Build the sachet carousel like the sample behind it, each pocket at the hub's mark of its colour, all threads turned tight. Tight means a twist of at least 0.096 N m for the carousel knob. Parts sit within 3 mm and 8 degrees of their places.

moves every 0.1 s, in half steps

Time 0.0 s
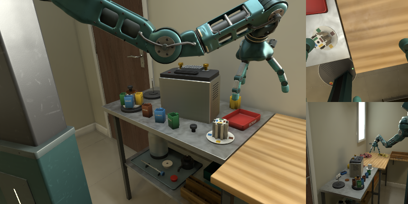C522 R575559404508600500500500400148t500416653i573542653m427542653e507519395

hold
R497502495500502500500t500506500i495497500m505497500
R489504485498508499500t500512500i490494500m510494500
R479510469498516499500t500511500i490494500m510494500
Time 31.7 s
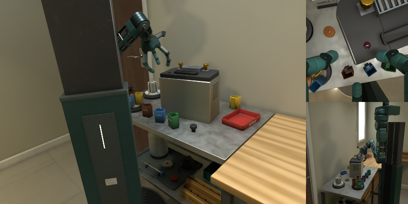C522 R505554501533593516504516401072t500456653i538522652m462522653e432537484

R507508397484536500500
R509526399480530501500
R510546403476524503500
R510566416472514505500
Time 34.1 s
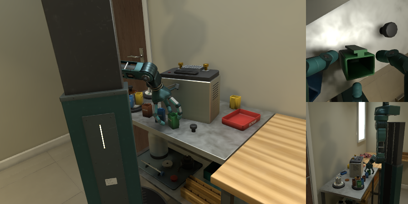C522 R513609465531592476484480403072t500456653i538522652m462522653e432537485

R500502500
hold
Rt500506500i495497500m505497500
Rt500511500i491495500m510494500
Rt500512500i490494500m511494500
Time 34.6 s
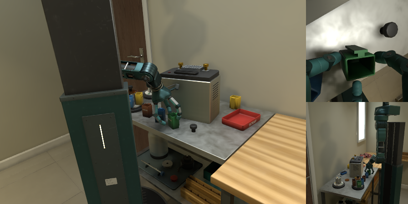C522 R513609465531592476484480403058t500463653i533519652m468519653e432537485

Rt500512500i490494500m511494500
Rt500499500i501501500m511494500
Rm511494500
Rm511494500
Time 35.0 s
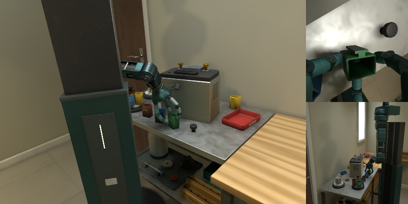C522 R513609465531592476484480403049t500463653i534519653m480511653e432537485

Rt500505499i496497499m502499499
Rt500510497i490494497m504498496
Rt500514496i485491495m507496494
Rt500513496i484491495m509495495
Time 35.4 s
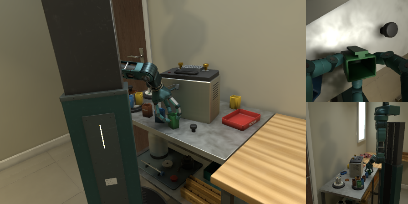C522 R513609465531592476484480403041t500467652i532518652m486508649e432537485

hold
Rm505497498
hold
hold
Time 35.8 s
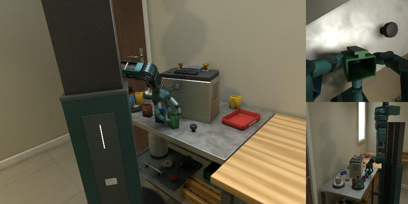C522 R513609465531592476484480403040t500467652i531518652m487508649e432537485

R500492500
R498480499502500501500
R491460498500502506500
R481442497501506511500
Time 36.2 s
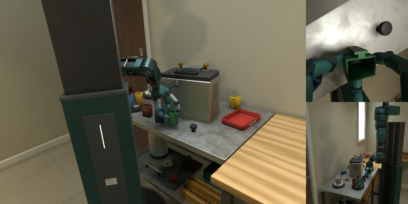C522 R512603464528593476484480403040t500467652i531518652m487508649e432537486

R463428500503510521500
R449420506503514530500
R442420524502514531500
R442426545501512530500
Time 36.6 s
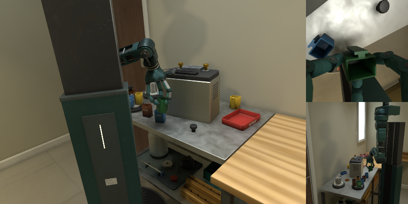C522 R500586468508597476479478405040t500467652i531518652m487508649e431537486

R448436566499510526500
R457446582499506520500
R467454593499502513500
R473460598501498508500
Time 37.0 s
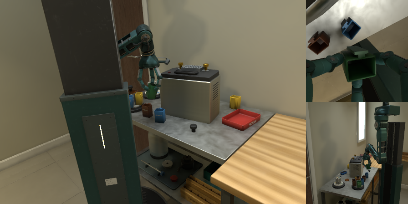C522 R491575485495597475479474406040t500467652i531518652m487508649e428537484

R474466602
R477470605503496503500
R479476606504492501500
R480482608504490498500
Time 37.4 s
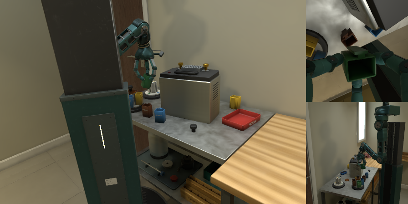C522 R486569507495597475483474405040t500467652i531518652m487508649e431537481

R481490610505488494500
R479498612509484489500
R479510609510480485500
R480522605513476482500
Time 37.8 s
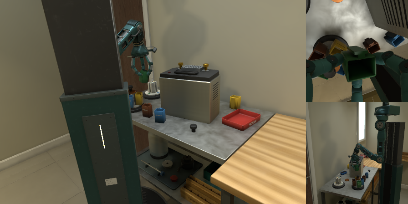C522 R482569530506598480493480402040t500467652i531518652m487508649e436537481

R486530604513472479500i486490495m505498497
R493536603511472478500i486490495m505498497
R503538603509472481500i486490495m505498497
R510538604506472481500i486490496m505498498
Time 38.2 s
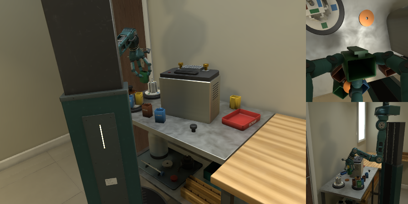C522 R482576552524596488510486402040t500467652i531518652m487508649e439537485

R513536601503474481500i486490496m505498498
R509532593503476484500i486490496m505498498
R508524570503482487500i486490495m505498497
R505516546502488491500i486490495m505498497
